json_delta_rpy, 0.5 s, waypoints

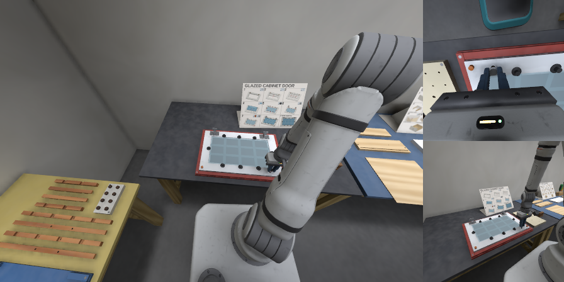R 363 -158 63, -1 0 -100, 6 100 0, 17. Base. Camera 0 152 738, 63 2 -78, 3 -100 0

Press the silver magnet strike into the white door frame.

{"arm": {"position": {"x": -0.3, "y": -0.7, "z": -7.6}, "grip": 0.00}, "base": {"forward": -0.1, "left": 0.0, "turn_left": 0.0}}
